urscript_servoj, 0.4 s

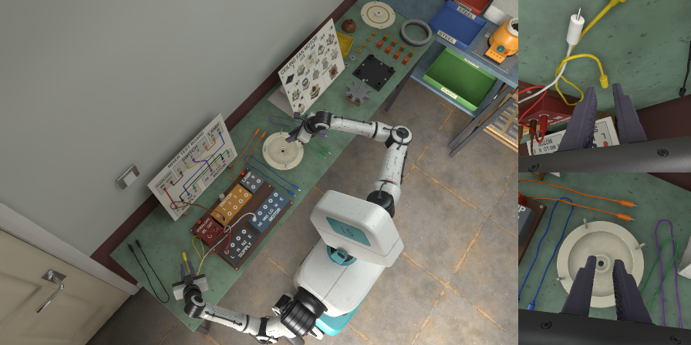R joints 64 74 -65 105 77 -68 16, 521 -378 170, 41 11 -91, 26 -97 0, 23. L joints 5 10 26 106 44 -85 131, 508 323 57, 61 -38 -69, 53 85 1, 23. Torso joints 387. Base. Camera 138 430 1825, 21 -33 -92, -77 -63 5
servoj([1.1215, 1.2997, -1.1294, 1.8374, 1.3466, -1.1867, 0.2708]) # right
rq_move(208) # right
servoj([0.0831, 0.1829, 0.4513, 1.8423, 0.7757, -1.4828, 2.2818]) # left
rq_move(210) # left
set_torso([0.387])
set_base([0.000, 0.000, 0.0000])

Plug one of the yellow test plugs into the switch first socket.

servoj([0.1486, 0.1455, 0.3845, 1.7100, 0.7167, -1.3897, 2.2575]) # left
set_base([0.000, 0.000, 0.0002])
